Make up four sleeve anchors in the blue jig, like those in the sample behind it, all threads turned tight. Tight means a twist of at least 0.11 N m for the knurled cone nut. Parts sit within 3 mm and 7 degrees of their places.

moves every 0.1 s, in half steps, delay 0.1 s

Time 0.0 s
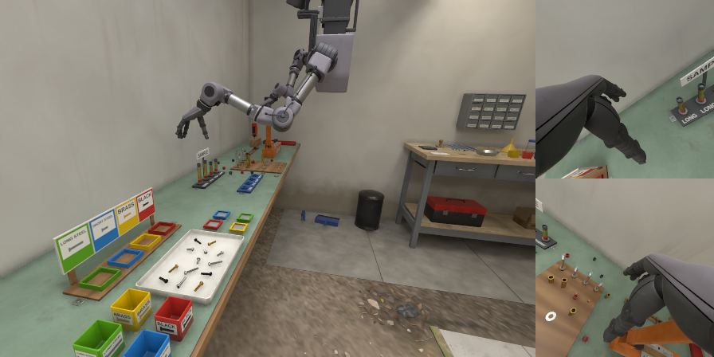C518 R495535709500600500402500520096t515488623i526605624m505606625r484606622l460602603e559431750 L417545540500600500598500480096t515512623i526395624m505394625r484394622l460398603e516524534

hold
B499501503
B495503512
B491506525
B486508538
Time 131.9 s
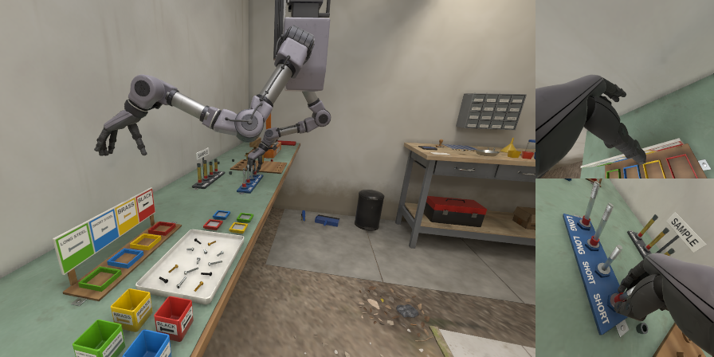C518 R483606615498600498412498452016t515529625i522561626m505560626r489540565l473538558e577526619 L385545451500600500600500497096t515512623i526395624m505394625r484394622l460398603e484524463

R500460500t500497500i500504500m500504500
R500442500t500494500i501508500m500508500l500500501
R500434500t500492500i501510500m500510500r500500501
R500436500i501508500m500508500
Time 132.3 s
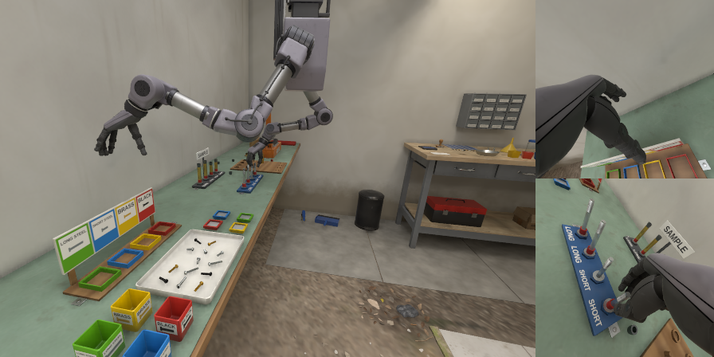C518 R483596615498600499412498452026t515525625i522566626m505566626r489540565l473538559e579524620 L385545451500600500600500497096t515512623i526395624m505394625r484394622l460398603e484524463

R500452500t500497500
R500472500t500500499
R500486500t500501500
hold
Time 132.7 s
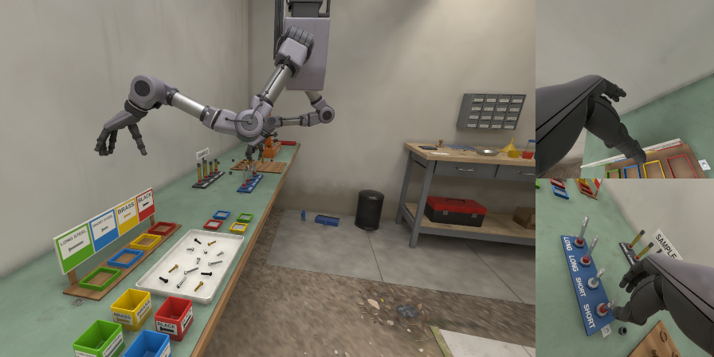C518 R483587615498600499412498453036t515521624i523573626m505572626r489540566l473538559e582522622 L385545451500600500600500497096t515512623i526395624m505394625r484394622l460398603e484524463

hold
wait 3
B497499502
B491496506
B481491512
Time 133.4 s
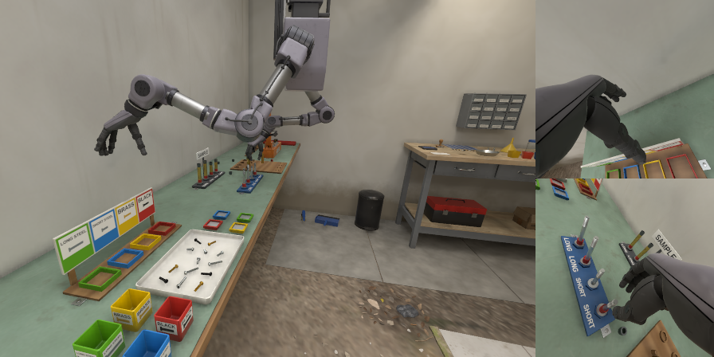C518 R483587615498600498412498452036t515521625i523573626m505572626r489540566l473538559e582522623 L385545451500600500600500497096t515512623i526395624m505394625r484394622l460398603e485524463

B471486518
B462481525
B455478529
B449475533
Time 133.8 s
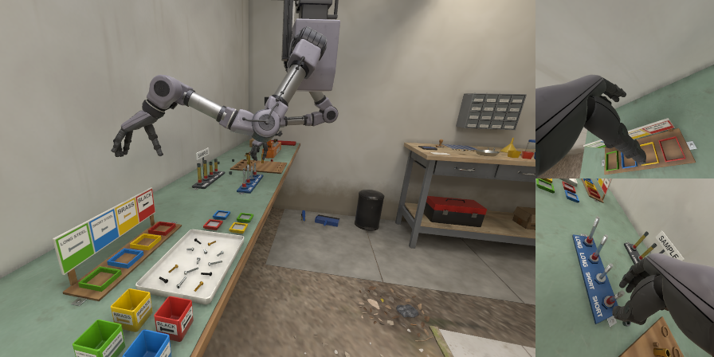C518 R491587618498600498415498448036t515521625i523573626m505572626r489540566l473538559e590522630 L402545449500600500600500502096t515512623i526395624m505394625r484394622l460398603e501524466

B445473536
B440470539
B441470539
B440469539
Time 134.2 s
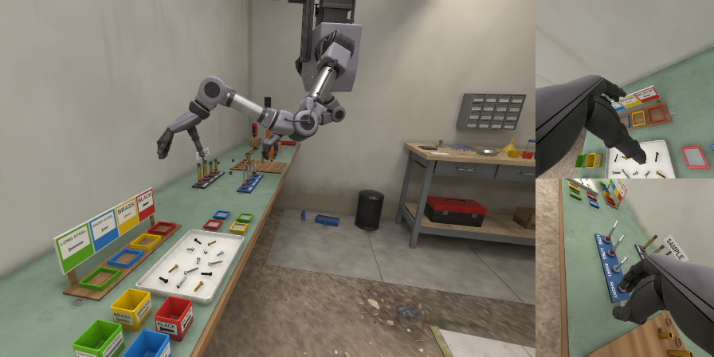C518 R506587623499600498420498440036t515521625i523573626m505572626r489540566l473538559e605522647 L433545447500600500599500512096t515512623i526395624m505394625r484394622l460398603e534524474

B443471537
B446473535
B452476532
B459480527
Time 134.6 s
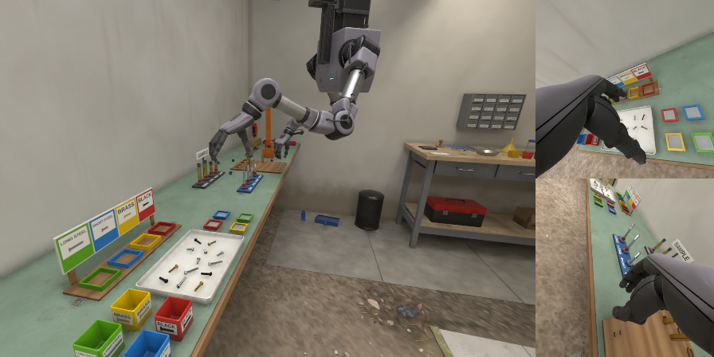C518 R526587633499600498428498430036t515521625i523573626m505572626r489540566l473538559e619522667 L476545449500600500597500524096t515512623i526395624m505394625r484394622l460398603e569524487

B467484522
B475488516
B485493510
hold
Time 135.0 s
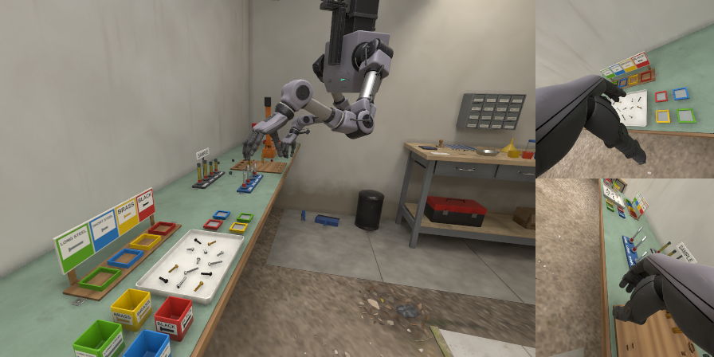C518 R536587640499600498433498426036t515521625i523573626m505572626r489540566l473538559e627522680 L499545452500600500595500531096t515512623i526395624m505394625r484394622l460398603e588524496

hold
hold
hold
hold
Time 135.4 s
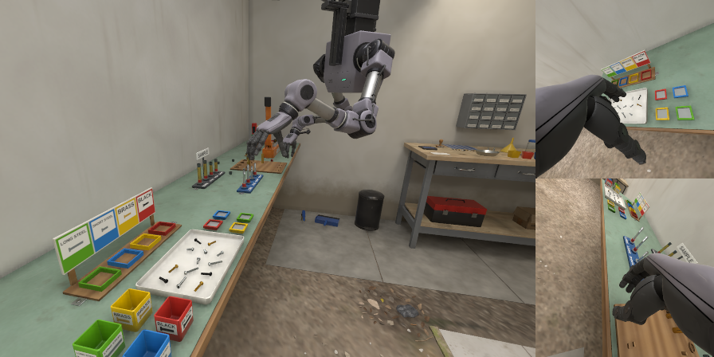C518 R536587640499600498434498425036t515521625i523573626m505572626r489540566l473538559e627522681 L501545452500600500595500532096t515512623i526395624m505394625r484394622l460398603e590524497

hold
R500498500
R497488501500506500500
R494478506500514500500
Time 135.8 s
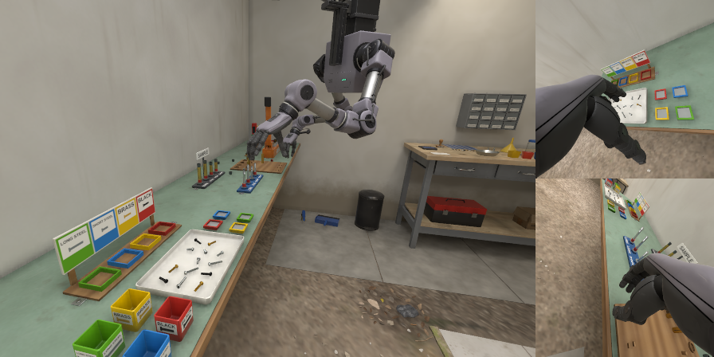C518 R536587640499600498433498425036t515521625i523573626m505572626r489540566l473538559e627521681 L501545452500600500595500532096t515512623i526395624m505394625r484394622l460398603e590524497

R488474530500530500500
R482480557501544498500
R475498580502556501500
R468516593502562501500
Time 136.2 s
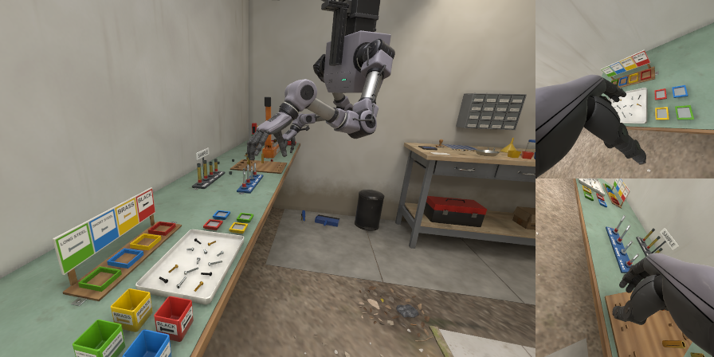C518 R533582648499600498417499445036t515521625i523573626m505572626r489540566l473538559e628518686 L501545452500600500595500532096t515512623i526395624m505394625r484394622l460398603e590524497

R469524597500564500500
R466526600502564501500
R467526601502564501500
R466526598502564501500
